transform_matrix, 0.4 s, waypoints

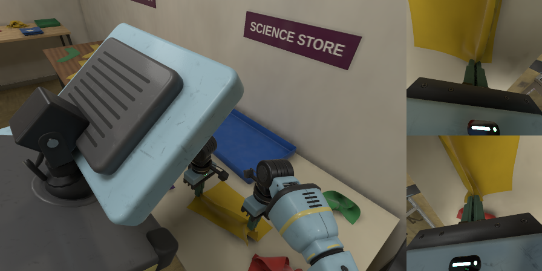R 496 -135 82, -17 1 -99, 98 -7 -17, 2. L 467 82 48, -6 0 -100, -100 -8 6, 3. Base. Camera 125 -311 714, 53 58 -62, 75 -66 2
right matrix: 0.072 0.984 -0.165 0.496 0.997 -0.071 0.013 -0.135 0.001 -0.166 -0.986 0.082; gripper: 0.002
left matrix: 0.079 -0.995 -0.056 0.467 -0.997 -0.079 0.001 0.082 -0.005 0.056 -0.998 0.048; gripper: 0.003
base: 0.000 0.000 0.000

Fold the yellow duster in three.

right matrix: 0.064 0.983 -0.173 0.497 0.998 -0.063 0.008 -0.138 -0.004 -0.173 -0.985 0.083; gripper: 0.003
left matrix: -0.016 -0.991 -0.134 0.495 -1.000 0.016 0.004 0.085 -0.002 0.134 -0.991 0.069
